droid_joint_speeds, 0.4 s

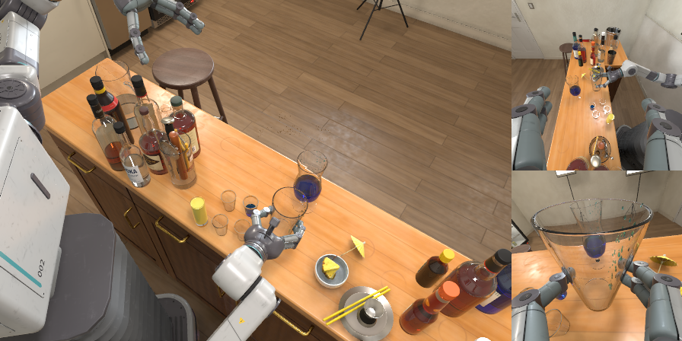R joints 29 22 -33 98 -127 47 -102, 583 41 150, 57 70 -43, 74 -67 -11, 63, tips 0 -41 145, 12 40 146, -12 39 146. L joints 74 103 -41 119 -45 67 -116, 371 299 509, 54 -63 -57, -76 -65 0, 126, tips 0 75 145, 12 -74 147, -12 -74 147. Torso joints 431. Camera 447 -412 970, 9 60 -80, 99 -15 0

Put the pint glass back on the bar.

[-0.25, 0.12, -0.03, -0.10, -0.04, -0.43, -0.28, 0.62, 0.000, 0.000, 0.000, 0.000, 0.000, 0.000, 0.000, 0.000, 0.000, 0.00, 0.00, 0.00, 0.00, 0.00, 0.00, -0.01, 0.00, 0.000, 0.000, 0.000, 0.000, 0.000, 0.000, 0.000, 0.000, 0.000, 0.000]
